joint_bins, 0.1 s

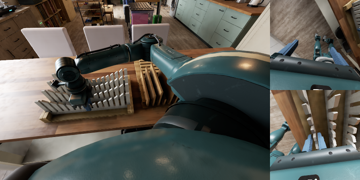R joints 78 33 -86 107 79 -90 22, 422 -99 51, 1 0 -100, 78 -63 1, 19. L joints 125 63 -90 123 121 -106 65, 318 243 295, 0 0 -100, 0 -100 0, 110. Torso joints 456. Base. Head -46 49. Camera 84 -56 466, 46 -47 -75, -72 -70 0

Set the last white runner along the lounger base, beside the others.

128 128 128 128 128 128 128 53 128 128 128 128 128 128 128 255 128 128 128 128 128 128
